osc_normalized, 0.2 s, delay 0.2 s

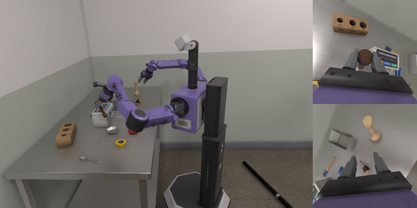R 630 -247 178, 66 -3 -75, -39 -87 -30, 51. L 532 389 209, 68 16 -72, 48 -84 26, 41. Base. Camera -412 1219 677, 48 -79 -38, -86 -51 -4

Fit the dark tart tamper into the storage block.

[0.067, -0.106, -0.057, -0.179, -0.066, 0.068, -0.12, -0.011, 0.186, -0.011, 0.152, -0.051, -0.051, 0.35, 0.000, 0.000, 0.000]
